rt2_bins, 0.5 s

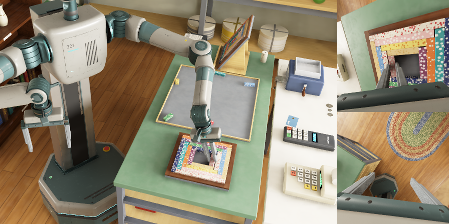R 491 -362 271, -1 0 -100, -47 -88 0, 128. L 766 260 34, 25 18 -95, -77 -56 -31, 18. Base. Camera 1557 -724 1341, -57 51 -64, 64 77 4

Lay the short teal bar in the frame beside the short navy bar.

0 128 128 128 128 128 128 0 132 130 130 128 128 128 196 128 128 128
